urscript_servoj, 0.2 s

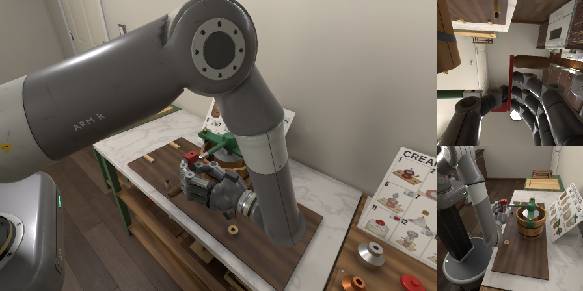R joints 9 61 -8 99 6 137 51, 460 110 224, -38 93 1, -92 -38 1, 1, tips 0 -14 176, 30 11 178, 0 11 178, -30 10 178. Torso joints 821. Base. Camera 274 -313 627, 46 69 -56, 85 -53 4
servoj([0.1647, 1.0729, -0.1424, 1.7352, 0.1045, 2.3824, 0.8987])
rq_move(253)
set_thumb([0.000, -0.014, 0.176])
set_index([0.030, 0.011, 0.178])
set_middle([0.000, 0.011, 0.178])
set_ring([-0.030, 0.010, 0.178])
set_torso([0.821])
set_base([0.000, 0.000, 0.0000])

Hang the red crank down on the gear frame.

servoj([0.1571, 1.1396, -0.1387, 1.6626, 0.1349, 2.3799, 0.8999])
rq_move(255)
set_thumb([0.000, 0.006, 0.167])
set_index([0.030, -0.003, 0.172])
set_middle([0.000, 0.001, 0.173])
set_ring([-0.030, -0.005, 0.172])
set_base([0.000, 0.000, 0.0004])
